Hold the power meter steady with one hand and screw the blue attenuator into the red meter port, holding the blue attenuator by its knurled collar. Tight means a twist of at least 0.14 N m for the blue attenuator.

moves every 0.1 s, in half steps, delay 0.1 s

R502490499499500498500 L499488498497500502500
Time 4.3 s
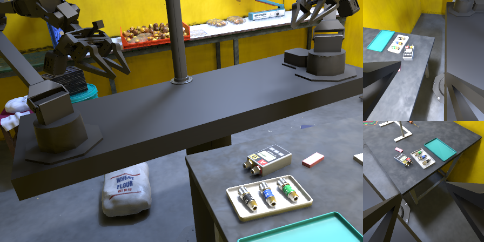C528 R464553405565568466478475406066 L574549454440568458468527591066

L491494487494506494500
L479500468491518482500
R503490498 L463514441485534467500
L446528416479548451500
L436542396475558440500
L430548388471564435500
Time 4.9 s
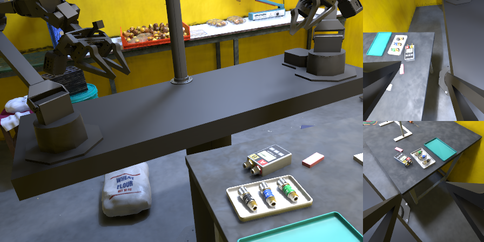C528 R463553405564569466478475406066 L570552449444573462481534592066

L428550382467566433500
L429550379466566434500
L428548377462564436500
L424548375462564436468
L423548373460562436500
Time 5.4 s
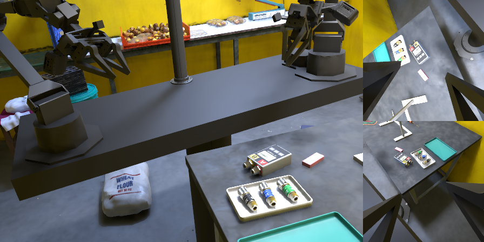C528 R463553405564569466478475406066 L556565424467588466545546576066

L424550371460562436500
L425552370458558437500
L428552370457554440500
L432558372457548442500
L435566380458542448500
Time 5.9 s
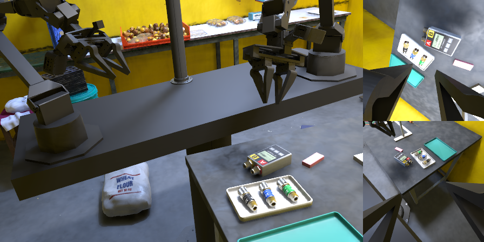C528 R463553405564569466478475406066 L542578402488588454585533540034

L450572396465530461500
L470578419476518478500
L488566438483508492500
L497548456
L502524470
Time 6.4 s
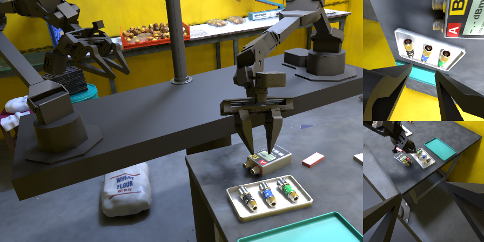C528 R463553405564569466478475406066 L532598382500578438599510513034

hold
hold
hold
L495478489
L497484485
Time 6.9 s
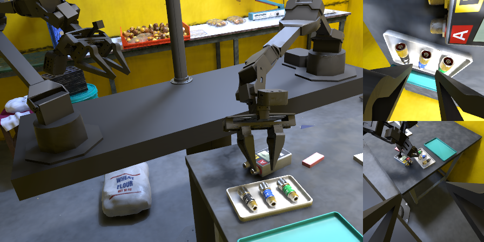C528 R464553405564569466478475406066 L533604379500577437599510512034

L498490479498498504500
L501502473
L502510470
L501516473
L496514476
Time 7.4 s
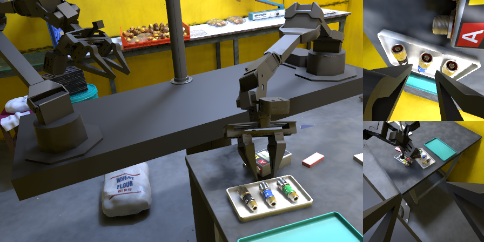C528 R464553405564569466478475406066 L533608376500578437599510513034

L493508483495500503500
L494498487
L495488489
L495480489
hold
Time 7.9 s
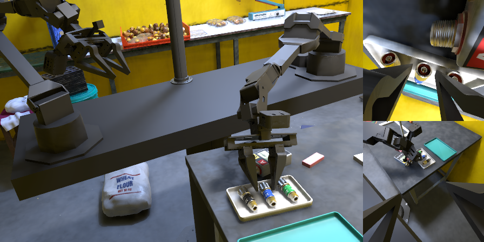C528 R464553405564569466478475406066 L532614375500578437599510513034

hold
L496476491495500503466
hold
L496476491
hold
R508492497497496499500 L496452491
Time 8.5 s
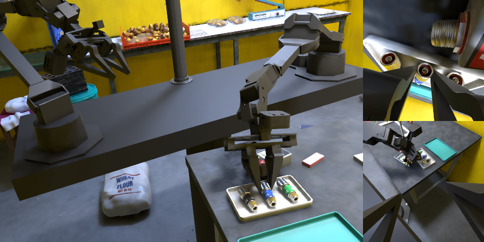C528 R464553405564569466478475406066 L532614375500578437599510513020

R514494493494486506500 L495410489493500504500
R526502488492474513500 L493378490496508505500
R536508481488460518500 L493362493501524504500
R544516480487452521472 L492360496504540507500
R549520477486446519500 L491370497505554511500
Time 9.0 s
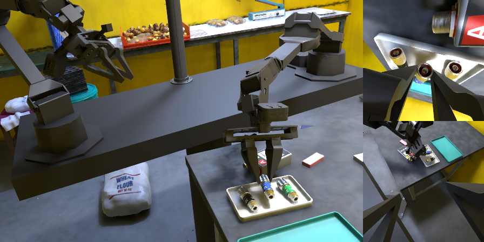C528 R466556404563572472492470405066 L532610376499580440599507508020

R551522476486444514500 L491396497504560514500
R550522474486442507500 L488420501501562516500
R550520474485442503500 L485430503496562519500
R552520473484440498500 L481428503491560523500
R554520473484442494500 L478424503485558524500
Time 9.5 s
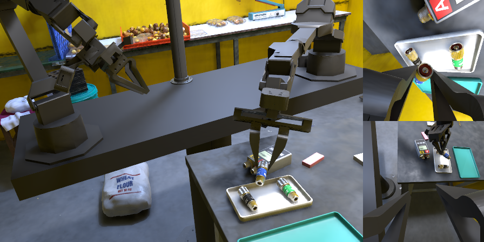C528 R476564399562578492540460418038 L531602377471584455592512463020

R554520473483442489500 L479422502481554525500
R554520473482444483500 L481422501476550526500
R554520473481446479500 L481422501473546528500
R553518472479448476500 L482424502470542527500
R553518472477450472500 L484424501466538528500
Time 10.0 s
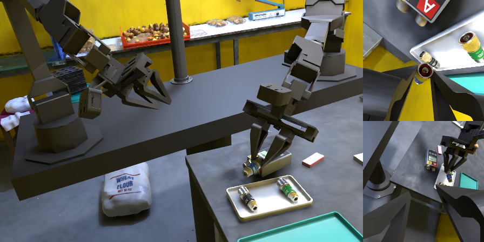C528 R484570395566575508565448444038 L528601380448577465571516431020

R553516472473452467500 L484424501463534527500
R553518472471454467500 L484422498460528527500
R552518470468456463500 L486422497459524525500
R553518467465460461500 L488424496457520522500
R553518467463462459500 L486424500456516520500
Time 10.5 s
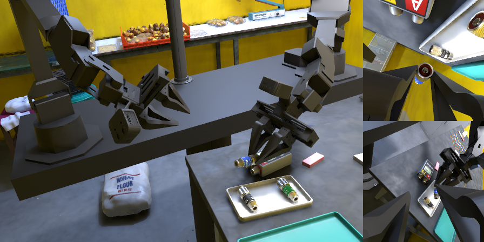C528 R494577391575563521566426487038 L525599382428561467546506411020

R553518467461466459500 L482424502453512517500
R554518469458470458500 L482424502454508514500
R556518472454472456500 L483426504452506511500
R554516473452474457500 L483428504455502508500
R551514476456478462500 L487430502458500506500
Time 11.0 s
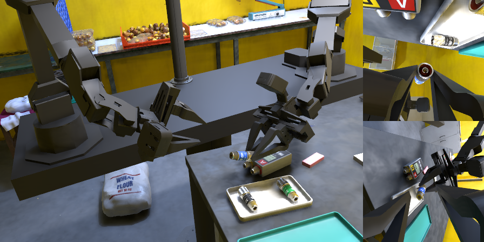C528 R503584385584549524543413526038 L523597384421547460536482408020

R543508478463484469500 L489432498467498505500
R533504481472490476500 L492434496473496503500
R523498484481496482500 L495434496479496504500
R517492489
hold
